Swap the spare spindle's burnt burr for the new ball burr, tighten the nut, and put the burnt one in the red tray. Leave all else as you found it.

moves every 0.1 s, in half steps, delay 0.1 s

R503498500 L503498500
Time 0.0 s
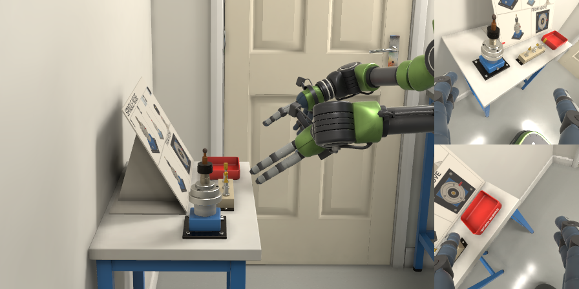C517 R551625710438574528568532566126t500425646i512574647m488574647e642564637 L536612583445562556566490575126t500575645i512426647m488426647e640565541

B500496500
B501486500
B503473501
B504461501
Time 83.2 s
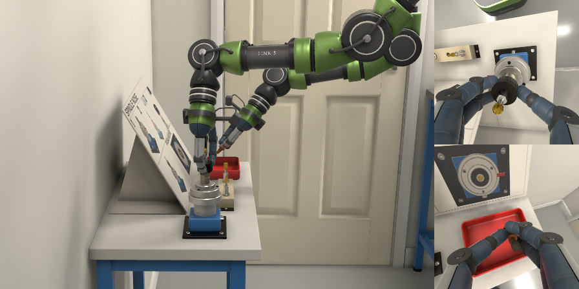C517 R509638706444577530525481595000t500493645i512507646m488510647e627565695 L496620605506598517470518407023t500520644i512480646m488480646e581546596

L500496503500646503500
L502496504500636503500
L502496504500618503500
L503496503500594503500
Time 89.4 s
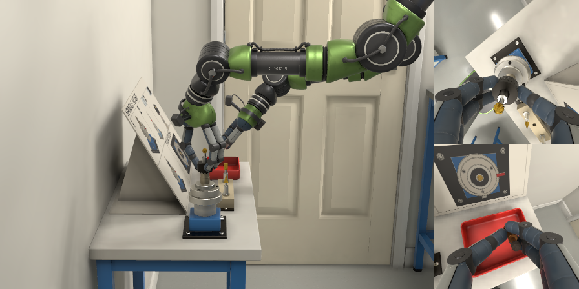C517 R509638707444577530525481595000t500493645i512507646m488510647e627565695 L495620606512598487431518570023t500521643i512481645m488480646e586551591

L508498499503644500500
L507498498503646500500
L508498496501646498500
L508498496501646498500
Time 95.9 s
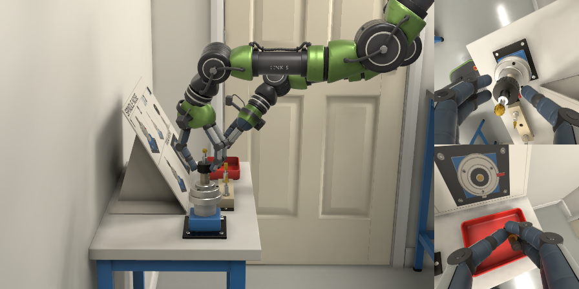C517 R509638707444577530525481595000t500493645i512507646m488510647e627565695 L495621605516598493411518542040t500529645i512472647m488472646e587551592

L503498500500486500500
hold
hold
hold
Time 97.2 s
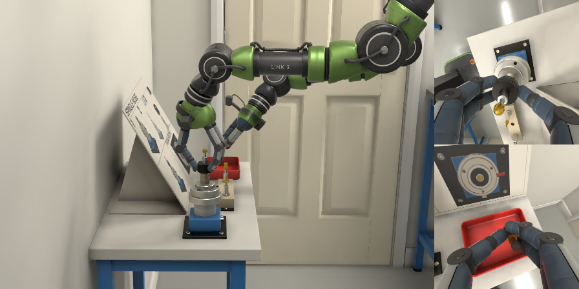C517 R509638707444577530525481595000t500493645i512507646m488510647e627565695 L495621606516598494408517534025t500522645i512480646m488480646e588552592

L506498499500586500500t500467482m500527488
L506498499500612500500i500528487
L508498499500630500500t500468483
L508498499500640500500
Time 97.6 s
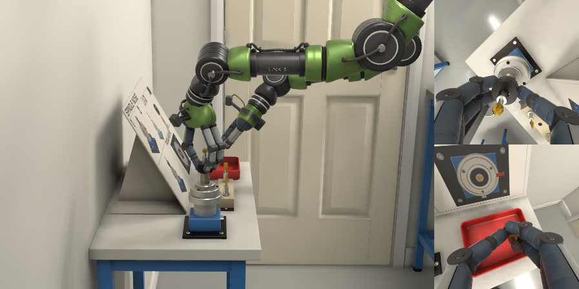C517 R509638707444577530525481595000t500493645i512507646m488510647e627565695 L495621606511598486438518576023t500520644i512480646m488480646e586551591

L507498498502644501500
L507498498501646498500
L507496495501646498500
L507496495501646498500
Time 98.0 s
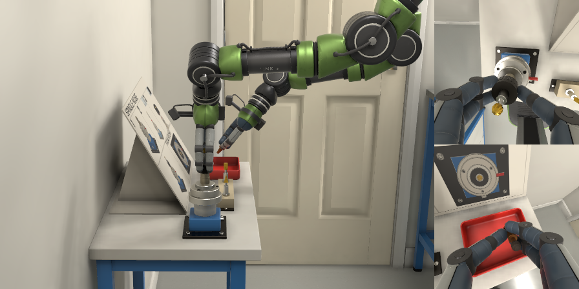C517 R509638707444577530525481595000t500493645i512507646m488510647e627565695 L496621606496598482515519597023t500521644i512480646m488480646e581547591

L505496494501646498500
L505496494500646497500
L505496494498646499500
L504496493498646499500
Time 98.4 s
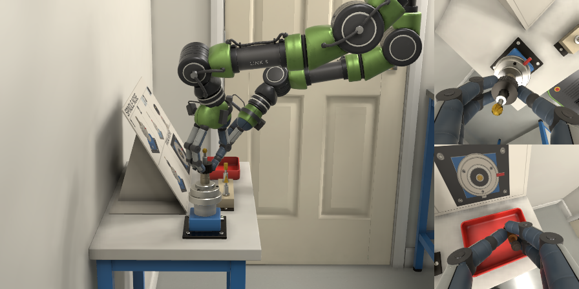C517 R509638707444577530525481595000t500493645i512507646m488510647e627565695 L496621606484598491583518553023t500521644i512480646m488480646e575542592

L502496494498646499500
L501496493498646499500
L501498493498646499500
L499496494498648499500
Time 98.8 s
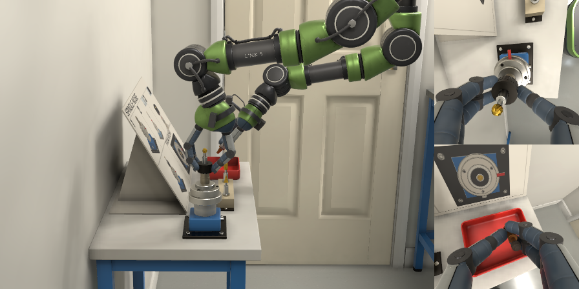C517 R509638707444577530525481595000t500493645i512507646m488510647e627565695 L496621605482598504597518483023t500520644i512480646m488480646e572539595

L499496494497648500500
L498498496499646502500
L500498497499646502500
L498498499499646502500
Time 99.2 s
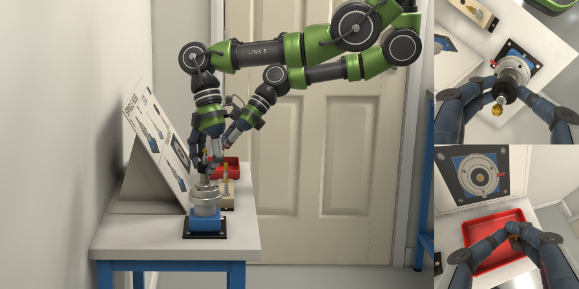C517 R509638707444577530525481595000t500493645i512507646m488510647e627565695 L496621605492598516550518415023t500520644i512480646m488480646e575541597

L498496499499646502500
L500498500499646502500
L499498502500646503500
L500498503500646503500
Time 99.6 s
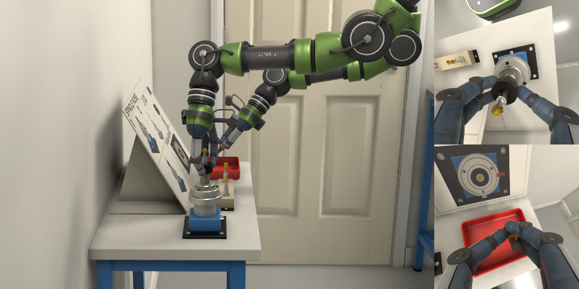C517 R509638707444577530525481595000t500493645i512507646m488510647e627565695 L495621605509598516459518411023t500520644i512480646m488480646e581546596

L502498501500642503500
L502498501500626503500
L502498501500606503500
L503498500502578501500
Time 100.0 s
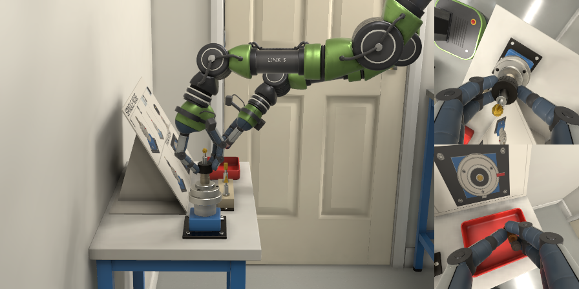C517 R509638707444577530525481595000t500493645i512507646m488510647e627565695 L495621605517598506410518459023t500520644i512480646m488480646e586550594

L503496500502554501500
L504496498502532501500
hold
hold
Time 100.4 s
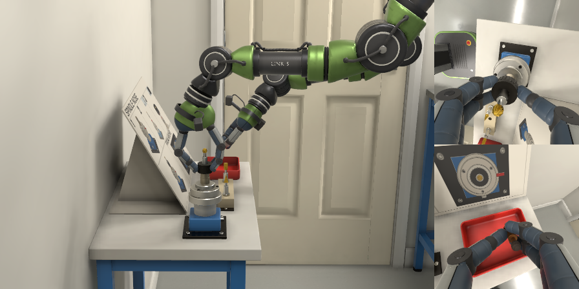C517 R509638707444577530525481595000t500493645i512507646m488510647e627565695 L495621606517599499402517497023t500520644i512480646m488480646e588551593

hold
hold
L504498498501496498500t500475489i500522491m500521492
L503498497501492498500t500491497i500508498m500507498
L504496495501476498500t500501500i500499500m500499500
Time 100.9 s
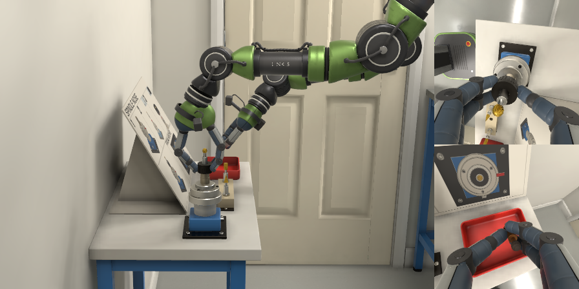C517 R509638707444577530525481595000t500493645i512507646m488510647e627565695 L495621606517599500402517498024t500521644i512480646m488480646e588552593

L504498495501456498500t500502500i500498500m500498500
L504498495501428498500t500503500i500497500m500497500
L505498497500402500500t500503500i500496500m500497500
L505498497500378500500t500505501i500494500m500495500
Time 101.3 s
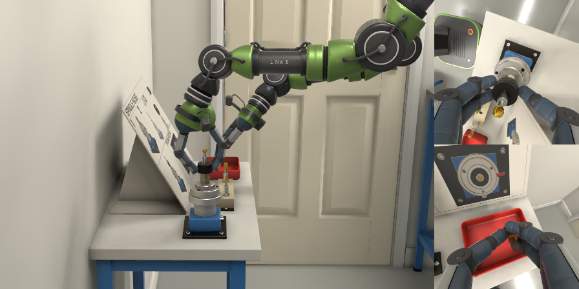C517 R509638707444577530525481595000t500493645i512507646m488510647e627565695 L495621605518598504404518477030t500524644i512478647m488477647e587551594

L505498497499362502500t500505501
L505498497499354502500t500503501
L504498498499350502500
L504498498498350499500
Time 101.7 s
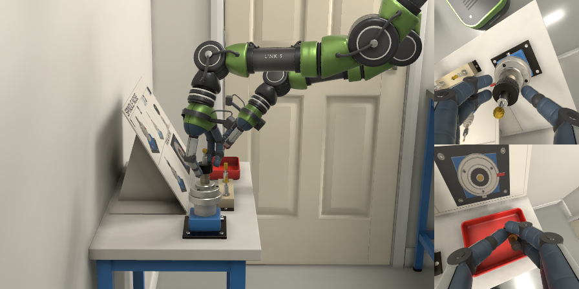C517 R509638707444577530525481595000t500493645i512507646m488510647e627565695 L496621605510598515447518418040t500529645i512472647m488472647e584549595

L504498498498348499500
L505498497498350499500
L507498498498350499500
L506496499500350497500
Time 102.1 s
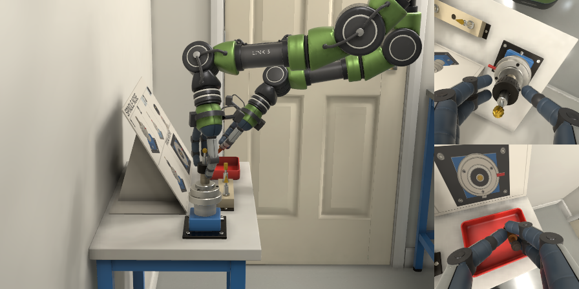C517 R509638707444577530525481595000t500493645i512507646m488510647e627565695 L496621605492598517540518410040t500529645i512472647m488472647e577543597

L506496502501350498500
L506498502501350498500
L506498499501350498500
L504498501501350498500
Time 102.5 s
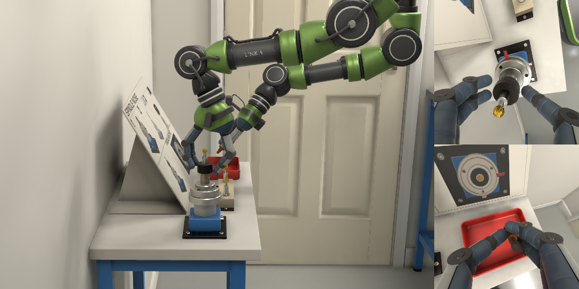C517 R509638707444577530525481595000t500493645i512507646m488510647e627565695 L496621606482598505595519474040t500529645i512472647m488472647e572539596

L504496501501352498500
L504498501501368498500
L504498501501390498500
L502498501501420498500
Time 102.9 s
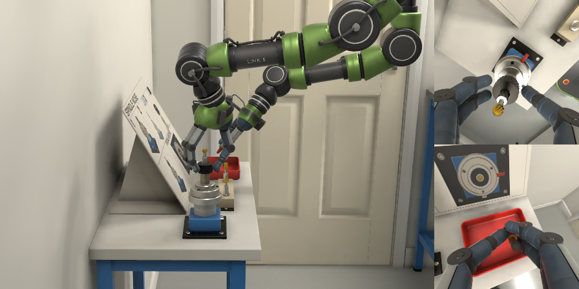C517 R509638707444577530525481595000t500493645i512507646m488510647e627565695 L496621606485598490583518552040t500529645i512472647m488472647e573540593

L502498501501446498500
L503498500502470501500
L503498500502486501500
hold
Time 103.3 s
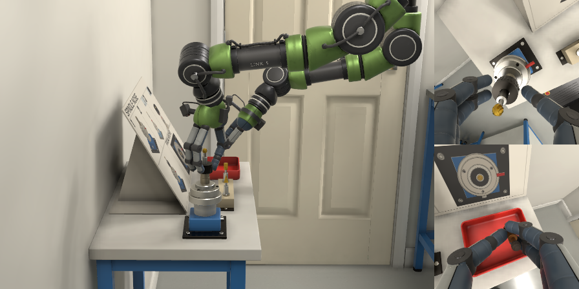C517 R509638707444577530525481595000t500493645i512507646m488510647e627565695 L496621606489598487563517576040t500529645i512472647m488472647e575542592

hold
hold
L501498498t500495500i500505500m500505500
L501498498500502500500
Lt500495500i500505500m500505500
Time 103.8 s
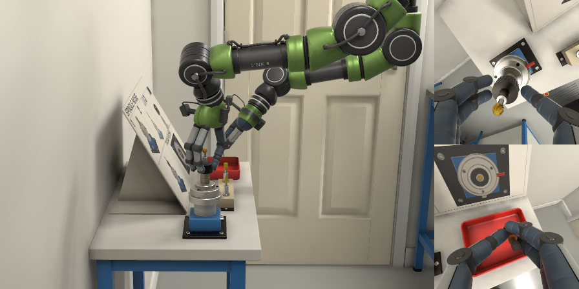C517 R509638707444577530525481595000t500493645i512507646m488510647e627565695 L496621606489598487562517576036t500527645i512474647m488474647e575542592

L501498498500502500500t500495500i500505500m500505500
L501498498500504500500t500498500i500505500m500505500
L501498498500508500500t500501500i500505500m500505500
L501498498500520500500t500498500i500501500m500501500
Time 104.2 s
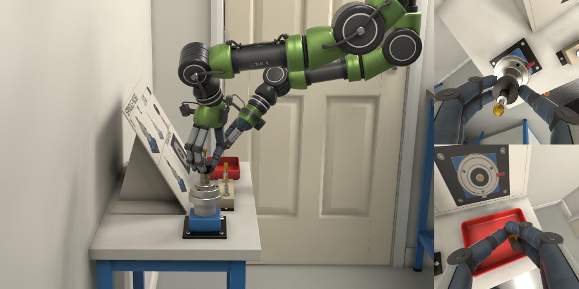C517 R509638707444577530525481595000t500493645i512507646m488510647e627565695 L496621606489599487564517575028t500524646i512479647m488479647e575542592

L504498498500536500500t500484495i500510497m500509497
L504500498500562500500t500471487i500519492m500519492
L505498497499584502500t500463479i500527487m500527487
L504498495499606502500t500465481
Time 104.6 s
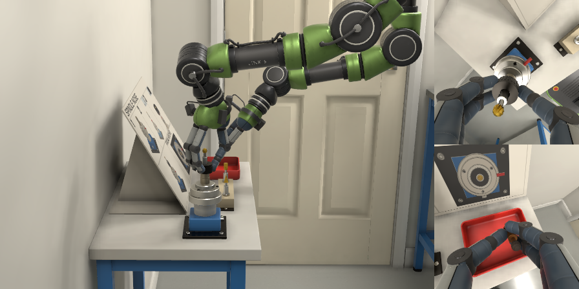C517 R509638707444577530525481595000t500493645i512507646m488510647e627565695 L496621606486599490580517557024t500522645i512480646m488481646e573541592

L502496494500618500500i500528488m500527488
L501496493500626500500i500528487
L501496493500628500500
L499496494499630502500
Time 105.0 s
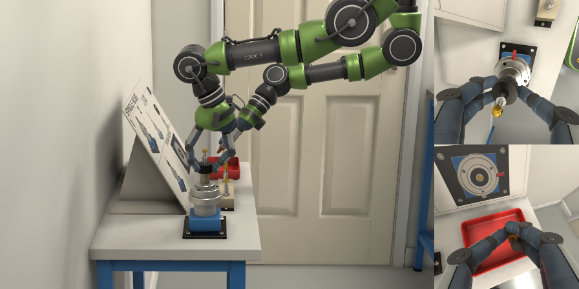C517 R509638707444577530525481595000t500493645i512507646m488510647e627565695 L496621605482598502598518494023t500521644i512480646m488481646e571538594

L499496494497630500500
L498496496497630500500
L498496496497630500500
L498496496499630502500
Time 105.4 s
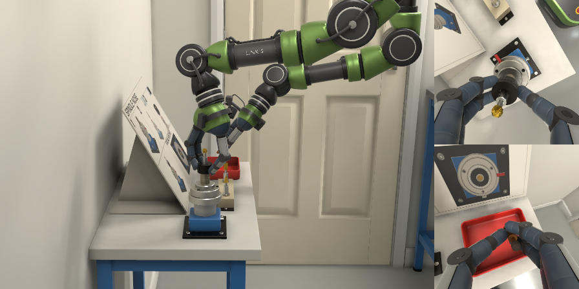C517 R509638707444577530525481595000t500493645i512507646m488510647e627565695 L496621605489598513567518428023t500521644i512480646m488481646e573539596

L498496496499630502500
L497496497499622502500
L498496499499614502500
L498496499499600502500
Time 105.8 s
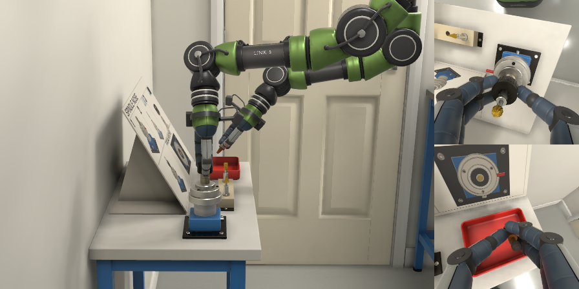C517 R509638707444577530525481595000t500493645i512507646m488510647e627565695 L496621605501598518501518402023t500521644i512480646m488481646e578544597

L498496499500588503500
L501496498500574503500
L501496498502562501500
L501496498500550500500t500467483i500530486
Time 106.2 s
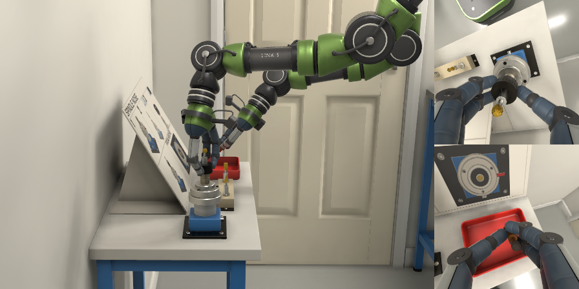C517 R509638707444577530525481595000t500493645i512507646m488510647e627565695 L495621605508598516458518411024t500521644i512479647m488481646e582548596

L505498497500538500500
L508498496500524500500t500470484i500533484
hold
hold
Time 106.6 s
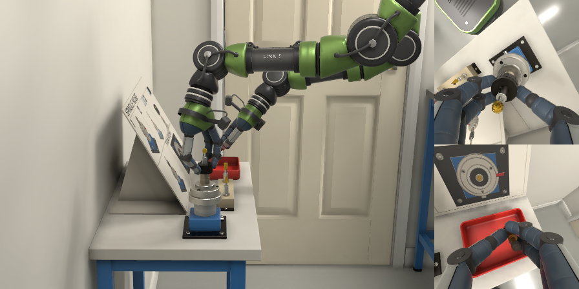C517 R509638707444577530525481595000t500493645i512507646m488510647e627565695 L494621606511599513437517425022t500519643i512477647m488483646e584549596

hold
L509498495501502498500
hold
Lt500484494i500518494m500512495
Lt500499500i500501500m500501500
R503498497500498503500 Lt500501500i500499500m500499500
R503500497498494506500 Lt500502500i500498500m500498500
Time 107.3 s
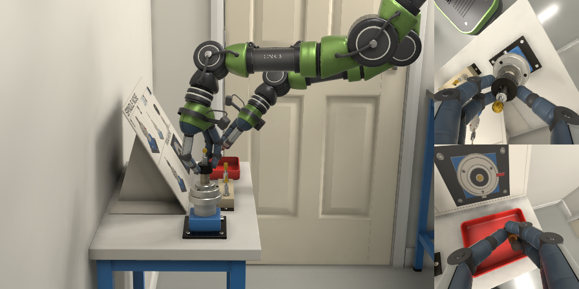C517 R509638707444577530525481595000t500493645i512507646m488510647e627565695 L494621606511599513436517425025t500521644i512476648m488482647e584549596

R502502494495490509500 L508494494t500503499i500497499m500498499
R501506493490484512500 L507484495t500508500i500493499m500491499
R499510492487478515500 L505464497t500519501i500487499m500481499
R496514492486472520500 L503444500t500515502m500480499
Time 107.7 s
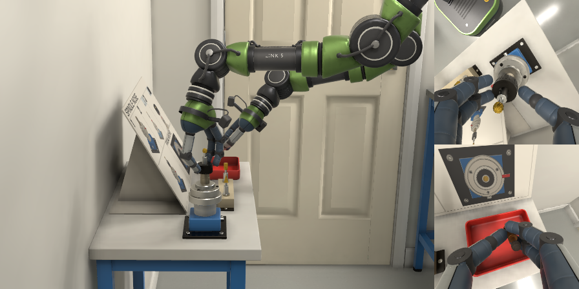C517 R509639706439575525521485597000t500493645i512507646m488510647e627565694 L495620605511599513435517426033t500524643i512473647m488477647e585549595

R496514492485468521500 L503434500t500509501m500488500
R495512493485470521500 L506434499m500497500
R497512495486474517500 L514442496
R497514495488480514500 L523452491m500502500
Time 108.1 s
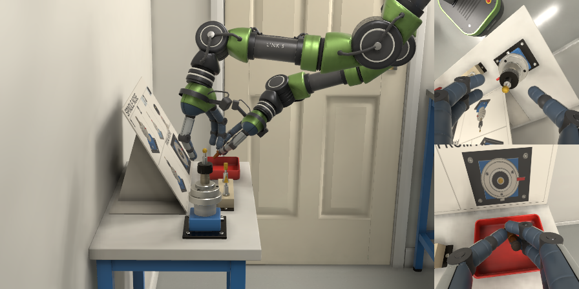C517 R507642704427568505503496600000t500493645i512507646m488510647e624566695 L495609605511599513435517426061t500539645i512462646m488460646e586550595

R499520494492486509500 L537462484
R503526497 L549470479
R503532497 L559474473
R504538498 L567474470
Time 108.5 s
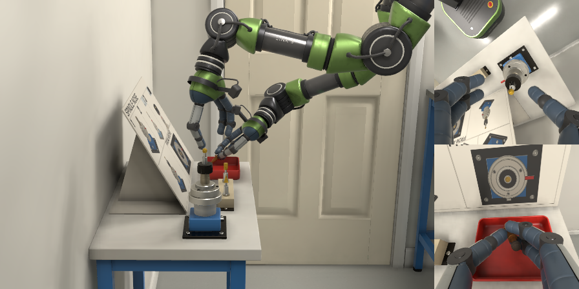C517 R507645703423564497495500600000t500493645i512507646m488510647e619565697 L501603602511599513435517426060t500539645i512462646m488461646e591553594

R503538500 L566476471
R503534500 L555482478
R503524500 L538488485
R500512500
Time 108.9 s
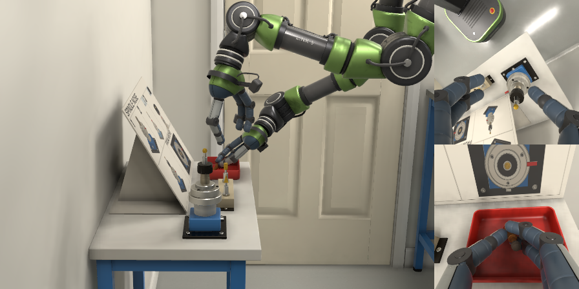C517 R507651703423564496495500600000t500493645i512507646m488510647e615565698 L511599598511599513436517425060t500539645i512462646m488461646e600558591

hold
Rt500503499i500499500m500496498
hold
Rt500504499m500495498
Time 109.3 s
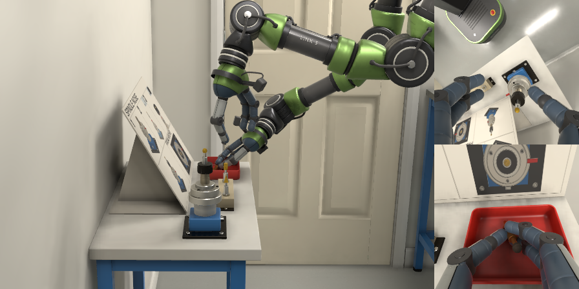C517 R507653703423564496495500600000t500493645i512506646m488510647e614565699 L513599597511598513436517426060t500539645i512462646m488461646e602559591

hold
Rt500498500i500505501m500501499
Rt500486500i500514501m500510499
Rt500479500i500521501m500517499
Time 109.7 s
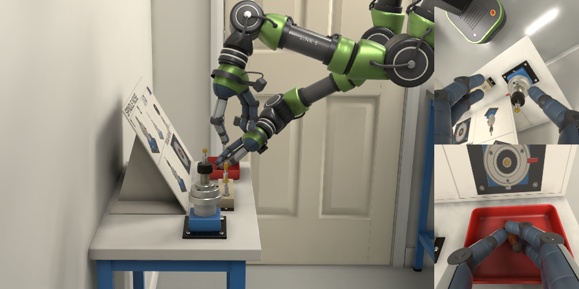C517 R507653703423564496495500600000t500492645i512507646m488511647e614565699 L513599597512598513436517426060t500539645i512462646m488461646e601559591

Rt500481500i500521501m500517499
Ri500518500m500514499
R503496500i500512500m500509500
R503484500i500506500m500505500
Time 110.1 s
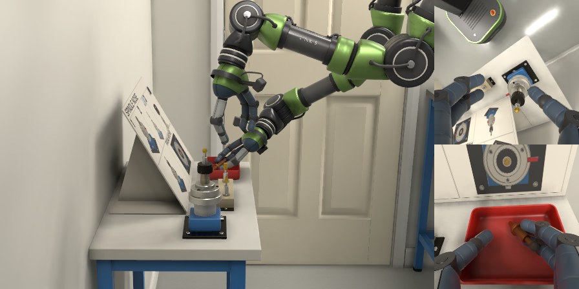C517 R507653703423564496495500600041t500472645i512529647m488529646e614565699 L513599597512598513436517426060t500539645i512462646m488461646e601559591

R503468500i500498500m500499500
R504446498i500496500m500497500
R508428499500500497500i500496500m500496500
R518410500501500490500
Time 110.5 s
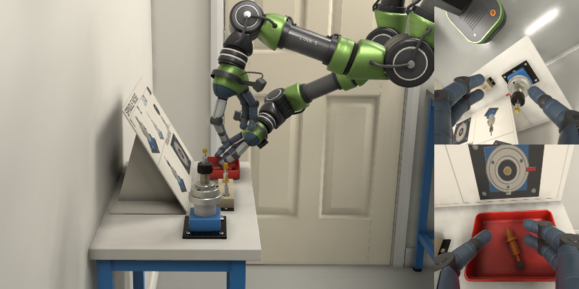C517 R507649703424564496495500600043t500471645i512531647m488531646e617565698 L513599597512598513436517426060t500539645i512462646m488461646e602559591

R528400500500500484500
R536398501501500480500i500499500
R537404502501500480500
R531422503501500483500
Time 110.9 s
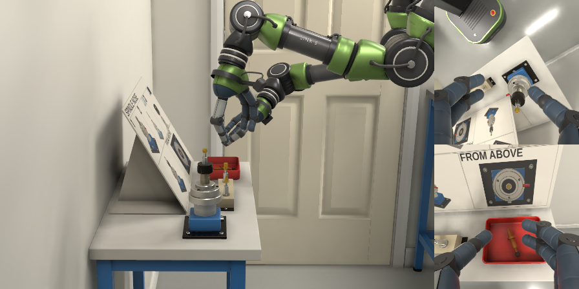C517 R512631703430571497495500600041t500471645i512529647m488528646e626565694 L513599597512598513436518426060t500539645i512462646m488461646e601559591

R524442502502500486500
R513466500
hold
R504494498
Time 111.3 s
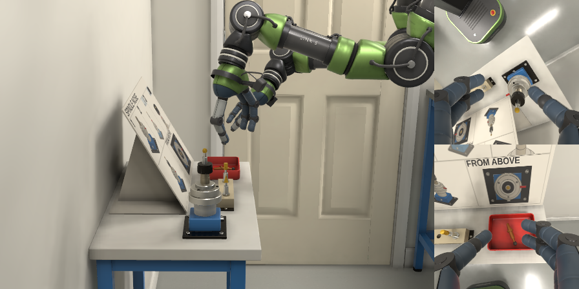C517 R515622704436576497495500600040t500471645i512528647m488528646e630565692 L513599597512598513436517426060t500539645i512462646m488461646e601558591

hold
hold
hold
hold
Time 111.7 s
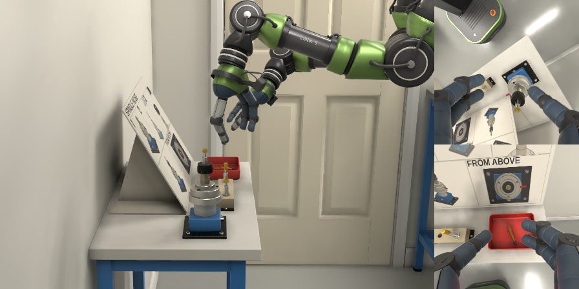C517 R516622704436577497495500600040t500471645i512528647m488528646e630565692 L513599597512598513436517426060t500539645i512462646m488461646e601558591

hold
hold
hold
hold
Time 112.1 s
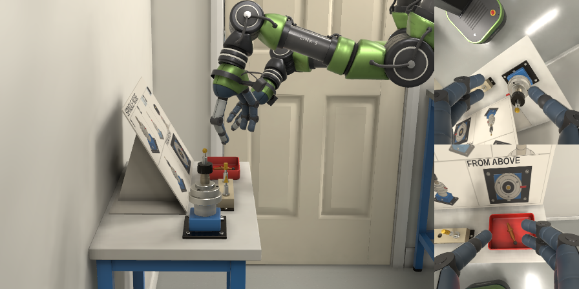C517 R516622704436577497495500600040t500471645i512528647m488528646e630565692 L513599597512598513436517426060t500539645i512462646m488461646e601558591

done
